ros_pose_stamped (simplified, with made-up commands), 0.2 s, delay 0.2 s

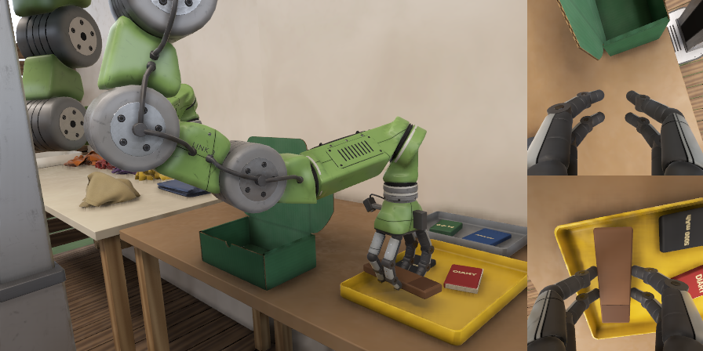R 472 -296 52, 0 0 -100, 98 -20 0, 42, tips 19 -30 146, 18 29 146, -18 29 146, -18 -30 146. L 479 308 165, 9 -33 -94, -93 30 -20, 30, tips 18 23 147, 18 -23 147, -18 -23 146, -18 23 147. Base. Camera -195 -676 406, 65 73 -20, 74 -67 -7
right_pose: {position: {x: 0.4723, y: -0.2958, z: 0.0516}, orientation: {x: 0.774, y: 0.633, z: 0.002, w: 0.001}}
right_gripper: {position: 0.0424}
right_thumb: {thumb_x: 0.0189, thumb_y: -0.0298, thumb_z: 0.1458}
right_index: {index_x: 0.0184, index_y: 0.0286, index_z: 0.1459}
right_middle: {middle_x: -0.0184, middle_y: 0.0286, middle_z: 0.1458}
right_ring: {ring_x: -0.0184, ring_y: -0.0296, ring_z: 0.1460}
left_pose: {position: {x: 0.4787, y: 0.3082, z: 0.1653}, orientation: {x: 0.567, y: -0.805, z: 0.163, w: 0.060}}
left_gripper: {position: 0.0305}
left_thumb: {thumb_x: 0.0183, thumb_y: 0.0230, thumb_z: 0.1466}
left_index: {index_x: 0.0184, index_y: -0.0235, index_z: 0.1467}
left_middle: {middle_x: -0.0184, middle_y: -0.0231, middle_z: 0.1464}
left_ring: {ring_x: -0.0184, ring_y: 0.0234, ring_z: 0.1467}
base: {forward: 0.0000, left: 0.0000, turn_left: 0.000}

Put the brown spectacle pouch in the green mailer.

right_pose: {position: {x: 0.4260, y: -0.2214, z: 0.1175}, orientation: {x: 0.736, y: 0.677, z: 0.000, w: -0.002}}
right_gripper: {position: 0.0274}
right_thumb: {thumb_x: 0.0189, thumb_y: -0.0198, thumb_z: 0.1428}
right_index: {index_x: 0.0184, index_y: 0.0159, index_z: 0.1419}
right_middle: {middle_x: -0.0184, middle_y: 0.0150, middle_z: 0.1418}
right_ring: {ring_x: -0.0184, ring_y: -0.0148, ring_z: 0.1418}
left_pose: {position: {x: 0.4779, y: 0.3087, z: 0.1655}, orientation: {x: 0.567, y: -0.805, z: 0.164, w: 0.059}}
left_gripper: {position: 0.0308}
left_thumb: {thumb_x: 0.0183, thumb_y: 0.0236, thumb_z: 0.1467}
left_index: {index_x: 0.0184, index_y: -0.0229, index_z: 0.1467}
left_middle: {middle_x: -0.0184, middle_y: -0.0242, middle_z: 0.1467}
left_ring: {ring_x: -0.0184, ring_y: 0.0238, ring_z: 0.1468}
